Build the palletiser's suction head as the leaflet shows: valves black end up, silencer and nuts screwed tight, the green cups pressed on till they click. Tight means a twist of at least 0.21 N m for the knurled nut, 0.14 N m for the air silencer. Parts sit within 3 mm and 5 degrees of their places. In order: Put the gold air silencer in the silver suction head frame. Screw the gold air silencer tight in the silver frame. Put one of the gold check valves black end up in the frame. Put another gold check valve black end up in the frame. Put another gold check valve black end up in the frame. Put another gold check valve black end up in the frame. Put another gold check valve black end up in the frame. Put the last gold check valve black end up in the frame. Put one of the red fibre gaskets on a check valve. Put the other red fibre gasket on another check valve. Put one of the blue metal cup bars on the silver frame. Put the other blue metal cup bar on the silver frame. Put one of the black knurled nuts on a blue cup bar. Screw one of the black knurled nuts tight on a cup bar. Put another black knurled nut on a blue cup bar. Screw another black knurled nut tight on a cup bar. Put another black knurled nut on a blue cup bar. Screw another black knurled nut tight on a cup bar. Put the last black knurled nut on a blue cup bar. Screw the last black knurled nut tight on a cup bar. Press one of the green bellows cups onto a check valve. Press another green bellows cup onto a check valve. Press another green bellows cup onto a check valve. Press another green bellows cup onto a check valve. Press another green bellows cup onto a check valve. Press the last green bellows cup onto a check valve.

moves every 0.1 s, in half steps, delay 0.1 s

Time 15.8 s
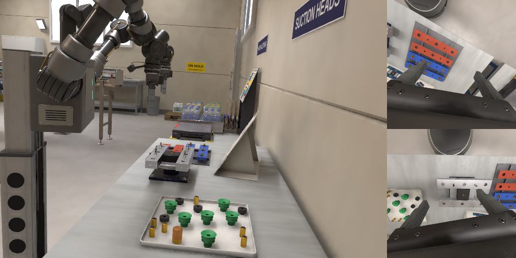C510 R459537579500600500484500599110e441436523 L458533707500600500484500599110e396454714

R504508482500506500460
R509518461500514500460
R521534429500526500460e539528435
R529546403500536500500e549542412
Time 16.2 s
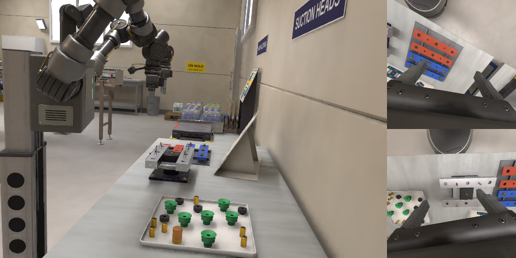C510 R461541572500600500493500600094e445439516 L458533708500600500483500599110e396454714

R535554384500542500460e550556395
R534556380500544500460e545566388
R534558380500544500467e540580380
R532556382499544498500e531588379
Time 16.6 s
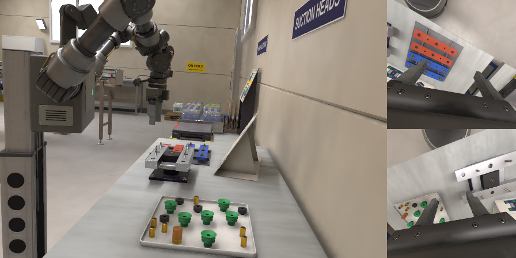C510 R468553547499600501524499597052e455453493 L458533707500600500483500599110e396454714

R534556382499544498500e519596381
R534556382497544499500e506598385
R536556379498544501500e490594393
R534556382500544500500e475578405
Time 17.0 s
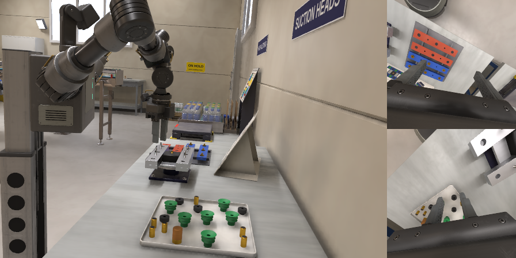C510 R476564523499600501553500585037e457473468 L458533707500600500483500599110e396454714

R534556382499544498500
R534556382497542499500
R536556381497544499500
R536556381497544499500
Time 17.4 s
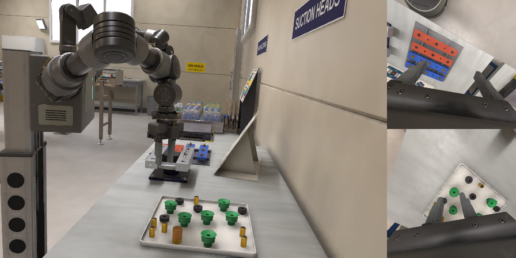C510 R483576499499600501576500565037e449486452 L458533707500600500483500599110e396454715

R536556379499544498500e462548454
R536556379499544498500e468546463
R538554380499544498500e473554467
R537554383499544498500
